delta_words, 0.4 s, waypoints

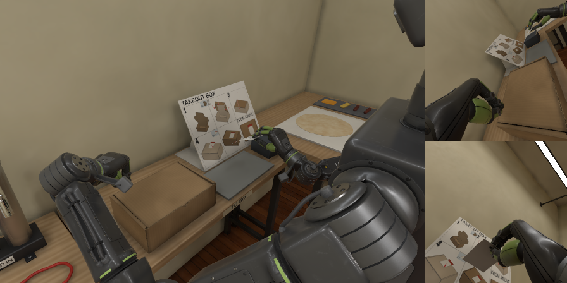R 172 443 836, -64 26 72, -17 -97 20, 0, tips 15 42 123, 23 53 125, 6 52 125, -10 41 57, -22 41 51. L -227 435 542, 0 94 35, -22 34 -91, 0, tips 14 -41 124, 24 -48 125, 6 -52 125, -10 -40 62, -21 -40 56. Base. Camera 1412, 1 49 87, 100 -2 0

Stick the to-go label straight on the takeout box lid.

R left 78 near 68 ccw 2t502517493i498491496m500491496r500502499l500501500 L right 1 down 1 away 7t500496499i501498500m500501499r500500500l500500500 B500500500
